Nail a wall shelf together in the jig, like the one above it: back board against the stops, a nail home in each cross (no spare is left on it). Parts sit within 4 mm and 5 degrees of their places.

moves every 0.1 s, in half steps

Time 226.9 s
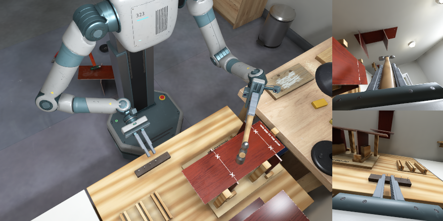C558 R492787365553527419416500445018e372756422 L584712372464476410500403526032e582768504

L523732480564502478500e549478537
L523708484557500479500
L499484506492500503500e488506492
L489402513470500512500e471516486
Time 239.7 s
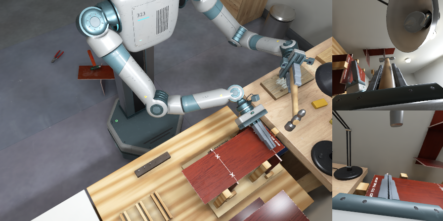C558 R616746358553526419416500445001e497749412 L629702400475481405515402516032e605753528

R497500501502500501506 Le493508488
Le493508488
Le493508488
Le493508488
Le493508488
Le493508488
Le493508488
Le493508488
Le493508488
Le493508488
Le493508488
R496500500500500500492 Le493508488
Le493508488
Le493508488
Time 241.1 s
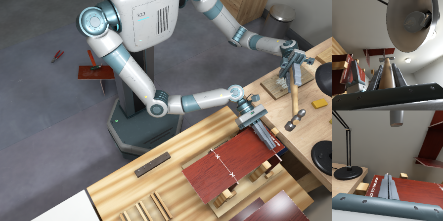C558 R616746358553526419416500445001e497749412 L629702400475481405515402516032e605753528

Le493508488
Le493508488
Le493508488
Le493508488
Le493506488
Le493506488
Le493508488
Le493508488
R496500503498500499500 Le493508488
R496500503492500494500 Le493508488
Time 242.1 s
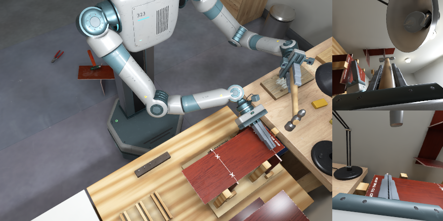C558 R615746358553526419416500445001e497749412 L629702400475481405515402516032e605753528

R496500503490500493500 Le493508488
Le493508488
Le493508488
Le493508488
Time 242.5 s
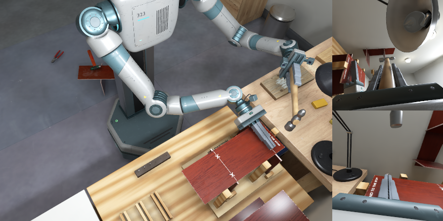C558 R615746358554520418416500445001e496750412 L629702400475481405515402516032e605753528

Le493508488
Le493508488
Le493508488
Le493508488
Le491508487
L495496502492500498500e487514485
L495500502491498496500e482518482
L493502501489498495500e476522480
